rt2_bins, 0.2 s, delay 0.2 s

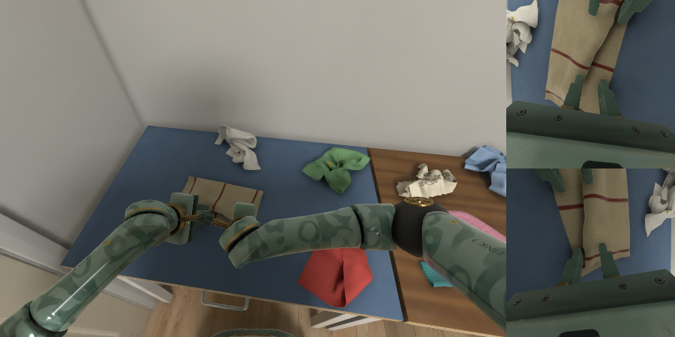R 410 38 809, 59 11 -80, 81 -14 57, 28. L 428 139 809, 52 -29 -81, -81 13 -57, 26. Base. Head 0 52. Camera 136 0 1383, 62 0 -79, 0 -100 0

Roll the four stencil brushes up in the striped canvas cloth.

0 128 128 128 128 128 128 191 128 128 127 128 128 128 195 128 128 128 128 128
